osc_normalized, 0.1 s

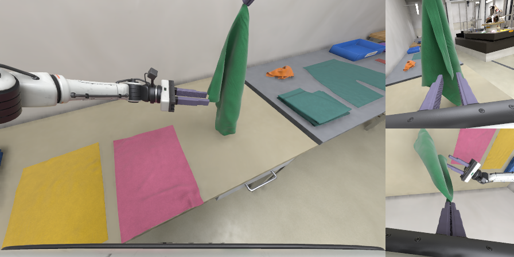R 620 -137 1309, 31 56 -77, -45 80 40, 1. L 588 -45 1022, 13 -97 -21, -99 -13 0, 34. Base. Head 0 50. Camera 147 0 1367, 64 0 -77, 0 -100 0

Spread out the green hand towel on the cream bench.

[0.000, 0.000, 0.000, 0.000, 0.000, 0.000, 1.00, -0.001, -0.047, -0.005, 0.000, 0.000, 0.000, 0.47, 0.000, 0.000, 0.000, 0.000, 0.000]
